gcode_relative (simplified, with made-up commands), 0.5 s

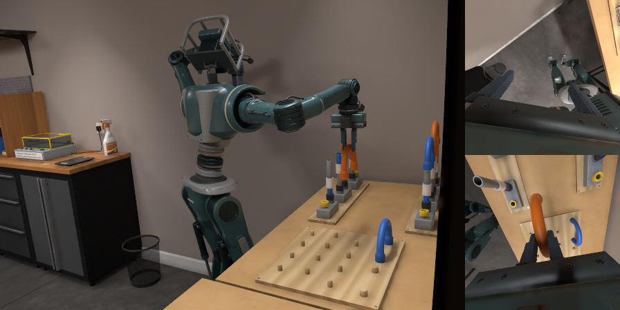R 293 -490 295, -1 -1 -100, 48 -87 0, 20. L 302 269 504, 0 -1 -100, -27 -96 1, 110. Base. Camera -710 -1466 585, 47 86 -21, 87 -49 -8

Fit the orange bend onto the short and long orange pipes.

T1 G91 G1 X72.1 Y90.7 Z30.2 A0.0 B0.0 C0.0 S0.4
